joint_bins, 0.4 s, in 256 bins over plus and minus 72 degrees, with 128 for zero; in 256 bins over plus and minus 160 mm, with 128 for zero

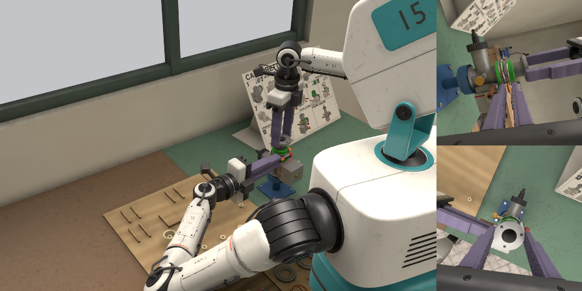R joints 103 6 -95 60 -77 94 -159, 544 -25 197, 0 0 -100, 55 -83 0, 57. L joints 27 39 -42 97 -48 36 1, 504 11 148, 30 -95 1, -6 -1 100, 12. Torso joints 389. Base. Camera -437 557 914, 78 -30 -55, -36 -93 1

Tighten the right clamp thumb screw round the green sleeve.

128 128 128 128 128 128 128 93 129 130 126 129 131 127 140 24 128 128 128 128
